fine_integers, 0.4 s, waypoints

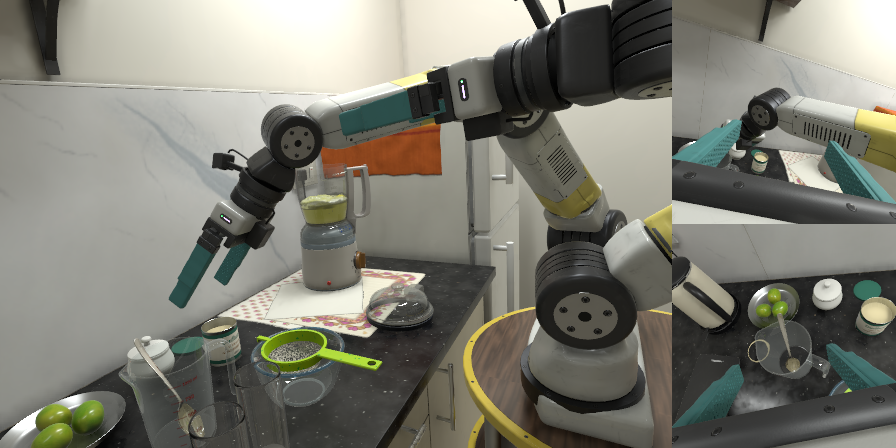R 563 433 255, 54 28 -79, 33 -94 -11, 109. L 273 364 471, 96 -24 -12, -24 -97 6, 110. Camera 63 815 459, 54 -82 -22, -84 -53 -10
56267,43287,25508,-27552,-4102,-9023,10943,27300,36412,47135,21996,-2071,19418,11000

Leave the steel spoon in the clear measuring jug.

done
